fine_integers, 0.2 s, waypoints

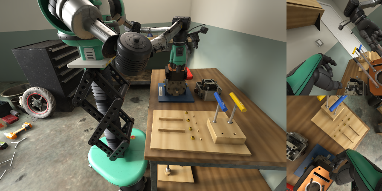R 427 -7 991, 0 71 -70, 0 -70 -71, 13, tips 15 32 124, 24 61 126, 6 61 125, -10 40 66, -22 39 60. L 533 163 1043, 33 -49 -81, -41 70 -59, 37, tips 15 -14 127, 23 -84 128, 5 -48 109, -10 -40 66, -21 -39 59. Base. Camera 313 -736 1242, -11 85 -51, 99 9 -6
42661,-748,99067,-23532,-8,63,1341,1468,3235,12412,2353,6060,12556,639,6092,12514,-967,4007,6619,-2155,3880,5959,53272,16315,104279,-7513,27107,-8713,3667,1480,-1413,12709,2272,-8398,12846,487,-4762,10884,-1017,-4015,6612,-2107,-3946,5922,0,0,0

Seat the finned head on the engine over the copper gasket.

42661,-741,99062,-23532,-8,65,1326,1452,3159,12364,2355,6053,12557,610,6053,12533,-972,4009,6590,-2137,3873,5960,53276,16328,104260,-7513,27107,-8712,6851,1480,1211,12282,1528,-10539,12346,609,-4298,7688,-1020,-4017,6574,-2147,-3944,5858,6,5,0
